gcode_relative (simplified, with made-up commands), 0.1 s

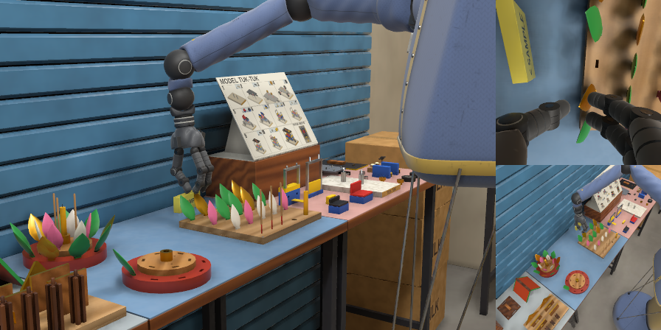R 738 -468 83, -13 7 -99, -89 43 15, 22, tips 0 -23 176, 15 22 178, -15 21 178. Base. Camera 274 1370 503, 16 -97 -19, -99 -16 -1

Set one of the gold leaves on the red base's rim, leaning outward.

G91 G1 X-2.1 Y0.2 Z-2.9 A0.4 B0.6 C0.0 S13.1
